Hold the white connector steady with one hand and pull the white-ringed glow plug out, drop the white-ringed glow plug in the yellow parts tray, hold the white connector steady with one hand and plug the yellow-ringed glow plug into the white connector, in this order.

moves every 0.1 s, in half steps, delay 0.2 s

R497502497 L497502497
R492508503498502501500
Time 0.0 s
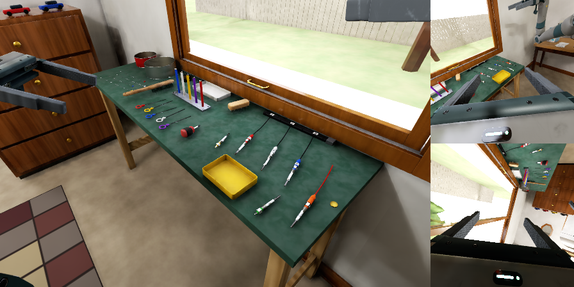C538 R559511334481517597403509479128e588580247 L426553366595532496497498400128e326598324

R486520514492504503500
R473544533484508503500
R460568554474512505460
R448590569466516506460
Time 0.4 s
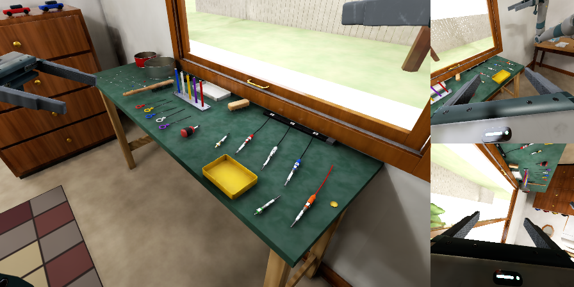C538 R558513335482519596402508480128e588580247 L426553366595533496497498400128e326598324

R442600577462518507460
R445596572467518507460
R453582561470516506460
R460568550477514506483
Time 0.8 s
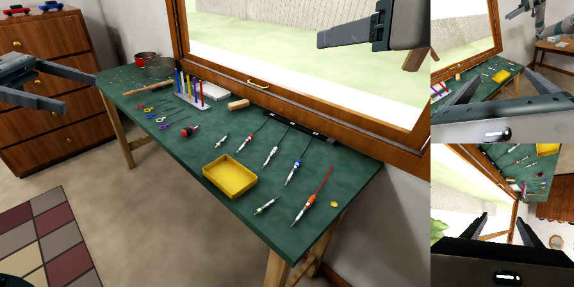C538 R551527347489535593401501487068e591572245 L426553366594533496497498400128e326598324

R467558544479512505500e528362484
R476552534482510504500e519392493
R480542526484508503500e508446523
R482536521488506502500e496514554
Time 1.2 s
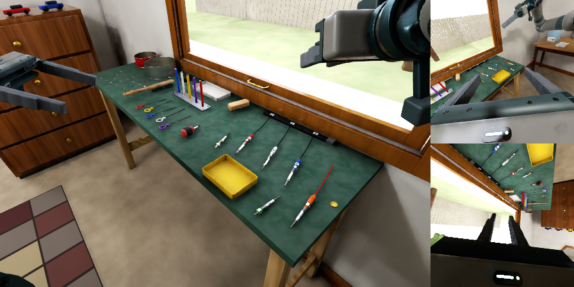C538 R544538356494547588400497495036e596554245 L426553366594533496497498400128e326598324

R481530519490504501500e487544572
R479528520490504501500e484548576
R479526520490504501500
R479526518490504501500 L497500497
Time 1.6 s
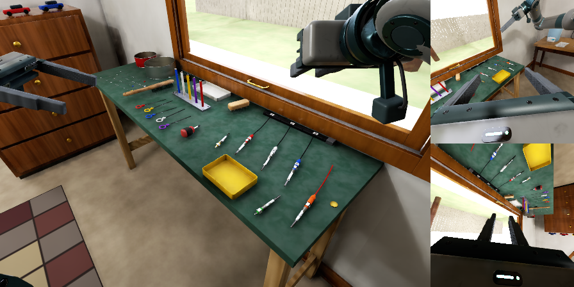C538 R542544360496553584400495499036e597549249 L426553366594533496497498400128e326598324

R478528521488506502500
R468550537482510504500e468538596
R454572556473514507500e452546629
R442594571467516507500
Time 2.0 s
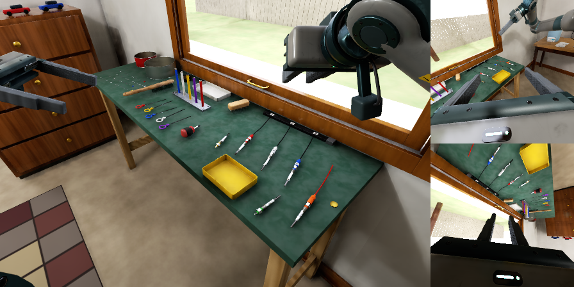C538 R540548363498558581400494502036e594554260 L426553366594533496497498400128e326598324

R436600578462518507500
R434604578460520508500e422536640
R433602576460520508500e427516623
R433602576460520508500e434494608
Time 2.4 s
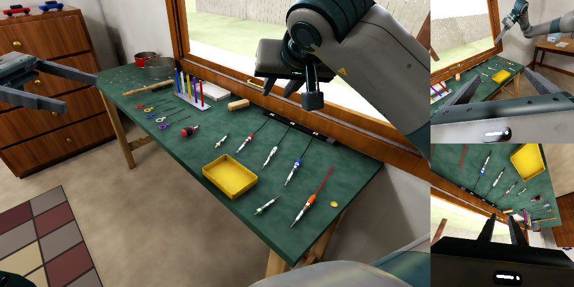C538 R532562374501572570401490512036e586562282 L426553367594533496497498400128e326598324

R435602576462520507500e429492601
R435602576462520507500e431484594
R435604576462520507500e422492593
R437602575461520509500
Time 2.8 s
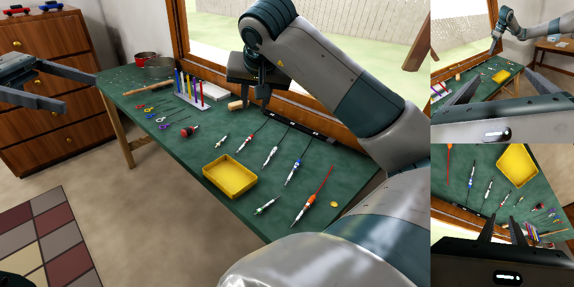C538 R522579387504586552404490525036e574563301 L426553366594533496497498400128e326598324

R435602576461520509500
R438600572461520509500
R439598568461520509500
R443596562461522509500
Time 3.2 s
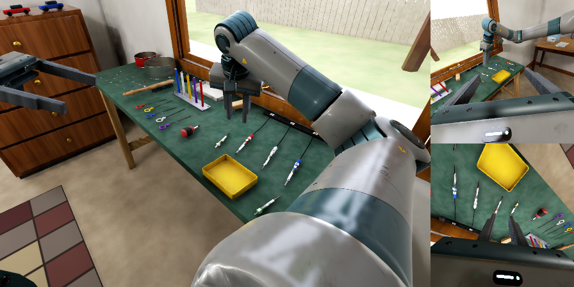C538 R512595400505595531407492537036e561563316 L426553366594533496497498400128e326598324

R445594555463522509500
R455578546468518507500
R464560532477514506500
R479536518487508505500
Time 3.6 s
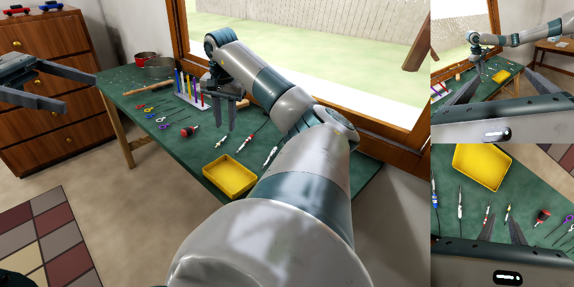C538 R504610410502600508413498549036e542564329 L426553366594533496497498400128e326598324

hold
hold
hold
hold
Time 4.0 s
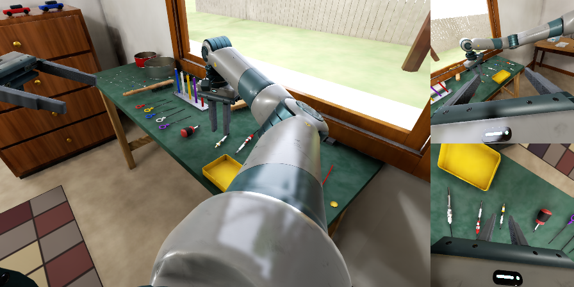C538 R500616414500600500415500553036e531564335 L426553366594533496497498400128e326598324

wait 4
R497510497
R497520497
R495538498
R495550498500498500500
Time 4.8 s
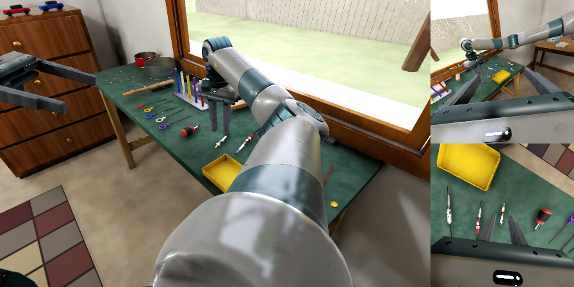C538 R500617414500600500415500553036e532564335 L426553366595533496497498400128e326598324

R495556498
R497552497
R497540497
R499528496
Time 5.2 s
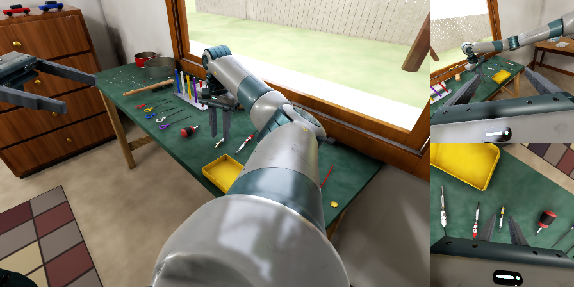C538 R500623414500600500415500552036e531567334 L426553366594533496497498400128e326598324

hold
hold
hold
R497502497500500500464
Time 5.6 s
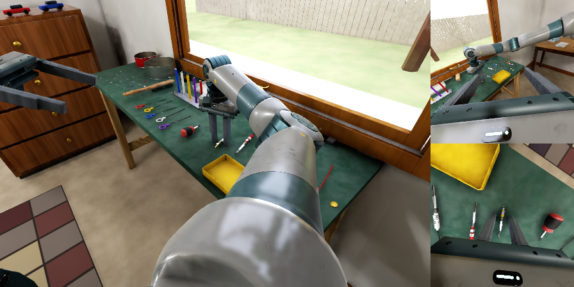C538 R500629414500600500415500552036e530569333 L426553366594533496497498400128e326598324

hold
hold
hold
hold
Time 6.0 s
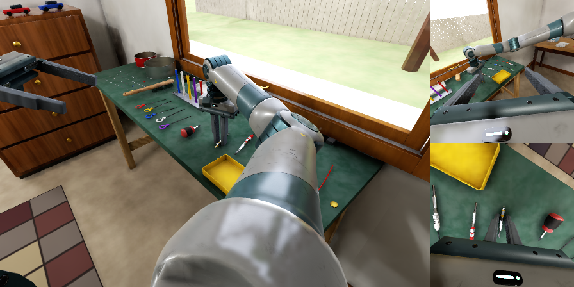C538 R500628414500600500415500552009e530569333 L426553366595533496497498400128e326598324

hold
R499492496500496500500
R497482497500488500500
R497470497500466500500
R497462497500444500500
R496468495500420500500
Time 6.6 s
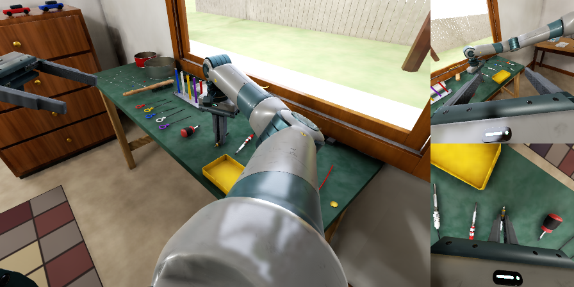C538 R500627414500600500413500549008e530569333 L426553366594533496497498400128e326598324

R496478495500406500500
R497486497500396500500
R495490498501392502500
R495490498501390502500
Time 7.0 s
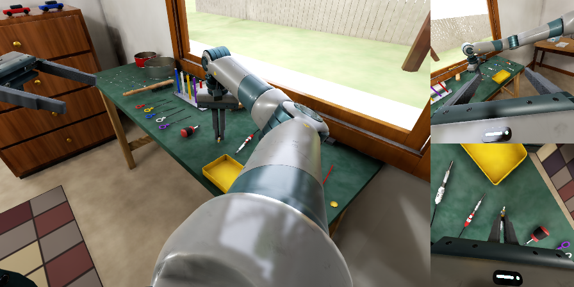C538 R500623414500600500400500509008e532565334 L426553366595532496497498400128e326598324

R494490496501390502500
R494490496500390500500
R494492496500390500500
R496494495500390500500e486486509
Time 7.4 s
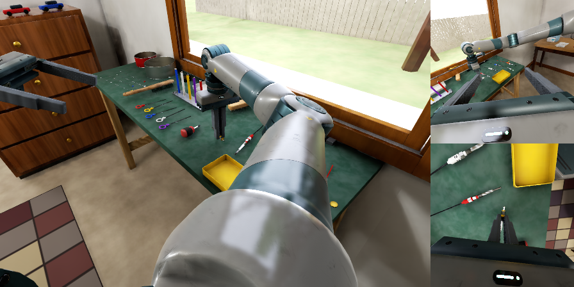C538 R499621414500600500413500451008e533561335 L426553366595532496497498400128e326598324

R496500495500390500500
R496504495499390503500
R496508495500388500500
R496508495500388500500
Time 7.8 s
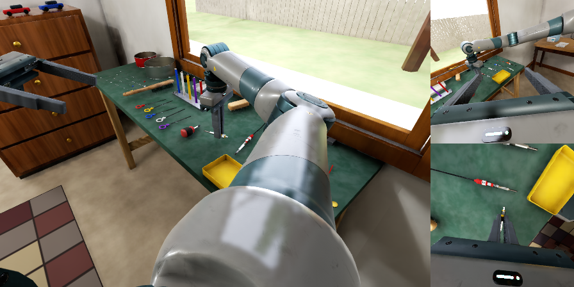C538 R499621414500600500456500410008e533559335 L426553366595532496497498400128e326598324

R496510495500388500500
R494510496501390502500
R495510498500390500500
R495510498500390500500
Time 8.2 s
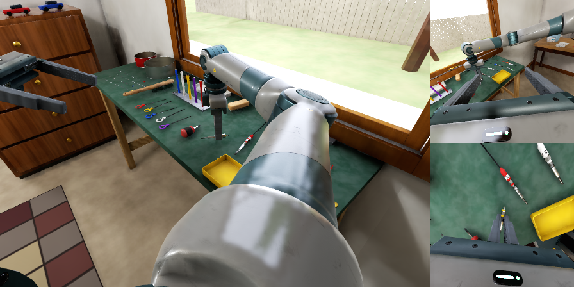C538 R499622414500600500515500401008e534558335 L426553366595533496497498400128e326598324

R495512498500392500500
R496518495500406500500
R496524495500424500500
R499526496501448502500
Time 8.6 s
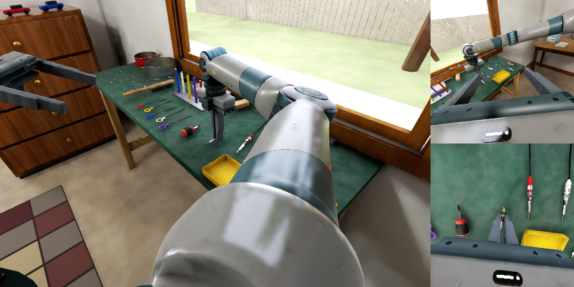C538 R498624414500600500568500427008e534557335 L426553366595533496497498400128e326598324

R497524497501468502500
R499518496
hold
hold
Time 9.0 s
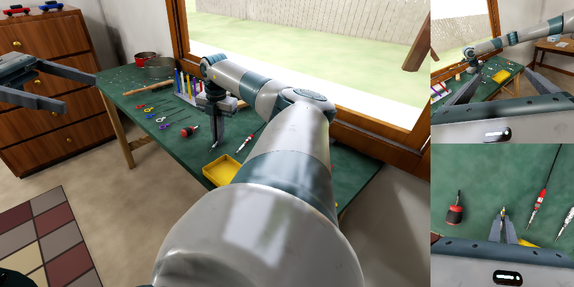C538 R498628414499600500587500450008e534558335 L426553366594533496497498400128e326598324

hold
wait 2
R497500497500500500522
hold
hold
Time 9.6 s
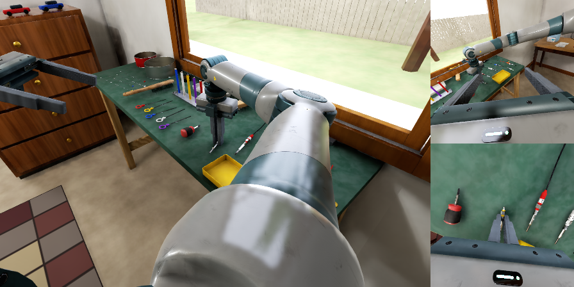C538 R498628414499600500587501451008e534558335 L426553366594533496497498400128e326598324

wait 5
R496500495
R495500493
hold
R498500494
hold
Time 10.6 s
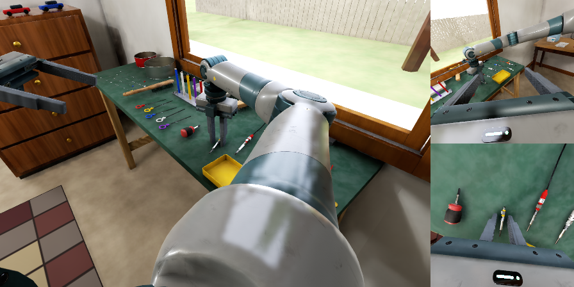C538 R498628414499600500587501451030e534558335 L426553366595533496497498400128e326598324

hold
R499484496 L512510504498496501500
R504468494 L531520510492492503460
R520440491 L564538520484482503460
R543424483502500499506 L591552530479476505460
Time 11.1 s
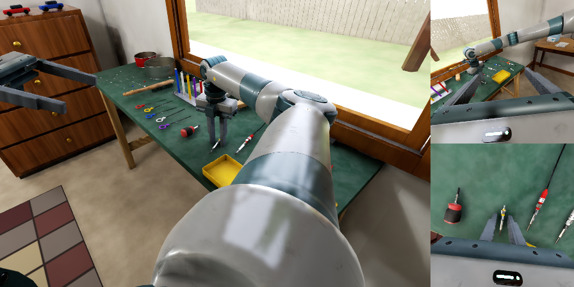C538 R498628413499600500587501451030e534558335 L426553367594533497497498400128e326598324

R571426473504502499500e556470478 L610564536475470507460
R598442466505504496500e572480464 L618570539473468507465e602520530
R617466459507504495500 L620572541473466507500e612520529
R629484457510506492500 L623574542473466507500
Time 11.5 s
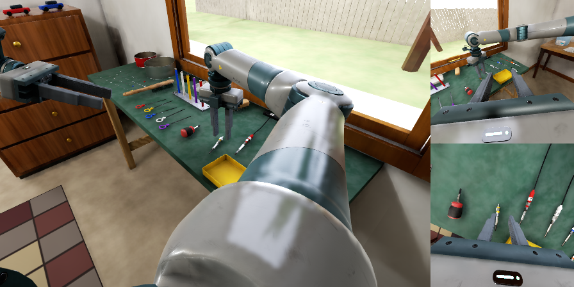C538 R503618412500600501587501451036e540553333 L439560371594535503508487401048e333601326

R633494456510506492500 L623572542473464507500
R633500456510508492500 L623572542473464507500
R621504460508506493500 L621574542471464508500
R608510462507504495500 L621574542471466508500
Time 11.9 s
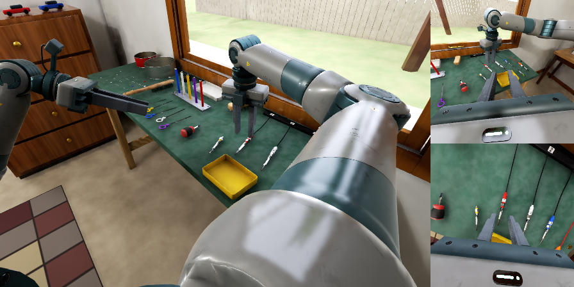C538 R523614405503600506586501448036e556552323 L458571378590540514526473407032e348605328

R581512470 L620574541471466508500e643500514
R554514479 L620574541473466507500
R529510486 L620574539473464507500
L620574539473464507500
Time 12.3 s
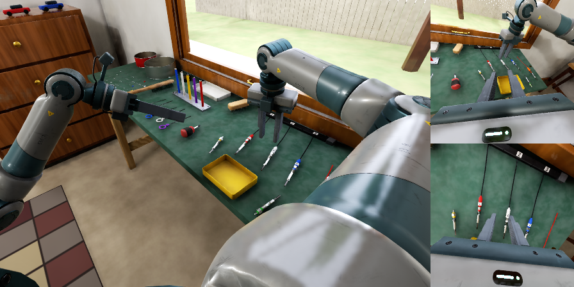C538 R541615400506599510584501446036e568552312 L478583384585547523543461419032e365607329

L618572539473466507500
L617570537473468507500
L612568535475470507500e619444518
L604564531479472507500e592428533
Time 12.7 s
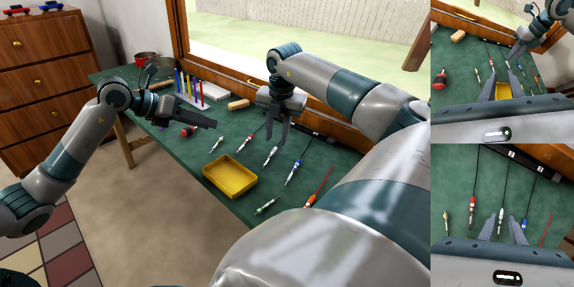C538 R545616398506599510584501446036e570553310 L497594391578555530559451435032e385607328

L583552526485478505500e566422543
L558540520491484503500e548428540
L532522512494490502500e537446527
hold
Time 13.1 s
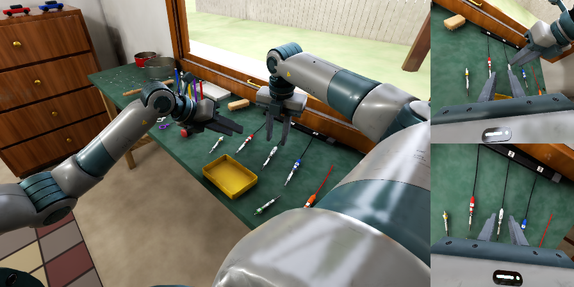C538 R545616398506599510584501446036e570552310 L515604396571562533569447451032e399600331

R497498497
hold
hold
hold
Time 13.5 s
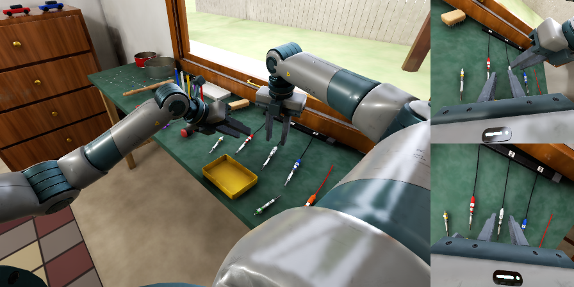C538 R545616398506599510584501446036e570552310 L519607398569563535571446455032e400596334

hold
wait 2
R497508499
R496518501
R498536505
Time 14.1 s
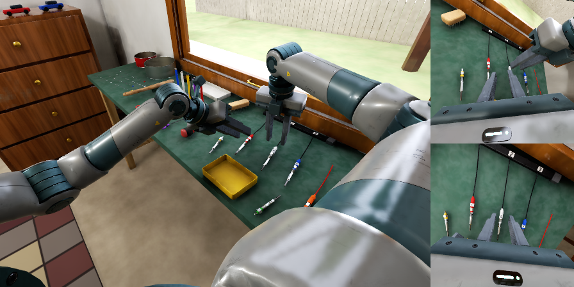C538 R545616398506599510584501446036e570552310 L519607398569563535571446455032e400596334

R498550507
R500554506
R499552504
R499538503
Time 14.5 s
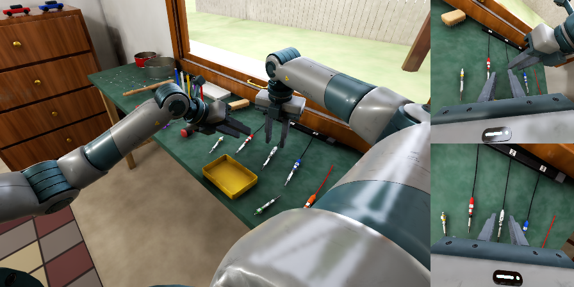C538 R545620399506599510584501446036e569554311 L519607398569563535571446455032e400596334

R498526501
R497514499
L497500497
R497502497
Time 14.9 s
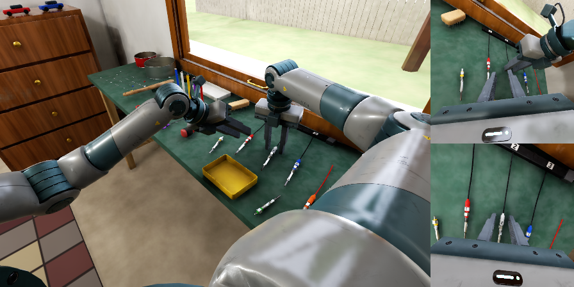C538 R545627400506599510584500446036e568557311 L519607398569563535571446455032e400596334

R497502497500500500464
hold
hold
hold
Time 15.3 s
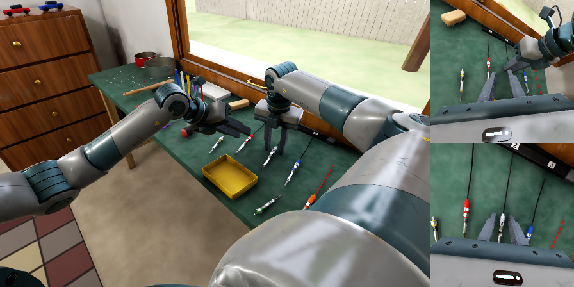C538 R545628400506599510584500446028e568558311 L519607398569563535571446455032e400596334

hold
hold
hold
R497492499
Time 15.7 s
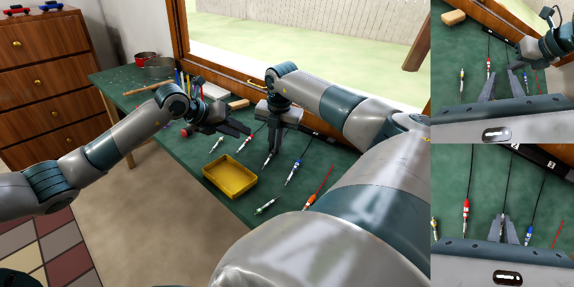C538 R545628400506599510584500446011e568558311 L519607398569563535571446455032e400596334

R498482501503500501500
R500470506506496506500
R501462510513494512500 L499500496
R500464513520488521500 L505500496e527474510
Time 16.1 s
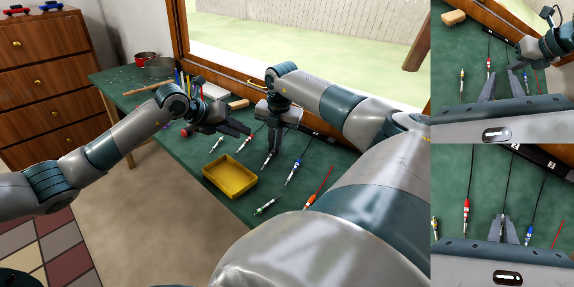C538 R545628401506599510584501446011e568557311 L519607398569563535571446455032e400596334

R499470515526486527500 L515504495e530466513
R497476516530484530500 L532508493e536456517
R498476518532484531500 L544512491e545446518
R497474516533484533500 L554514492e553442518
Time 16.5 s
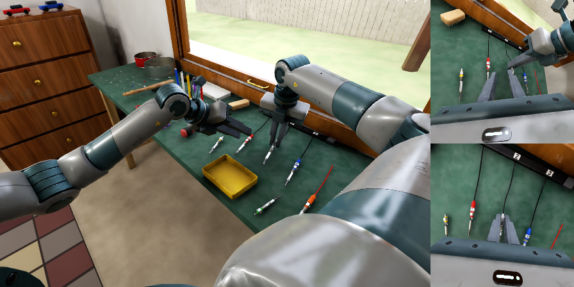C538 R546622403496598519586513451011e572556306 L520607398569563535571446455032e401595334

R497474516533482533500 L558514490e563444510
R498474513532484531500 L560514490e568444506
R498474513531484529500 L555514489e570444505
R497476510526488525500 L545512490e563444505
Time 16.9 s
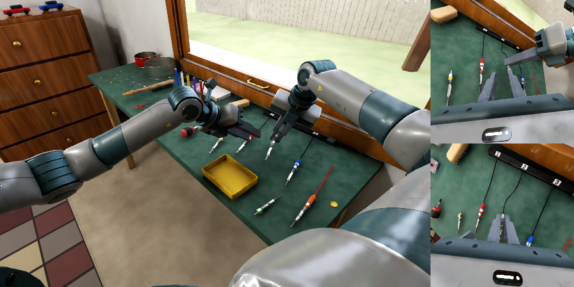C538 R545619406477591534586535463011e578559297 L528610397569563534571446455032e404590337

R498482507519490519500 L533508491e554450504
R497488503512494511500 L517504494
hold
hold
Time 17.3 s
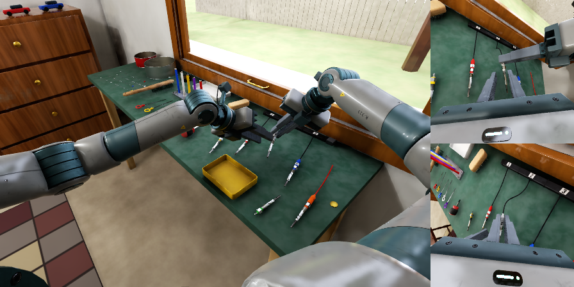C538 R546615408462581544582552476011e581561291 L537612396569563534571446455032e409584338

hold
hold
hold
hold
hold
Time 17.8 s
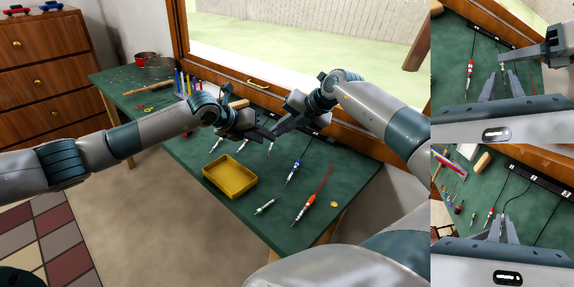C538 R546614408459579546581554479011e582562290 L538612396569563534571446455032e410583338

L501504497
L508508497
L515516501
L522522501498498501500e562462489
L520522503e561456491
L515516501e556456495
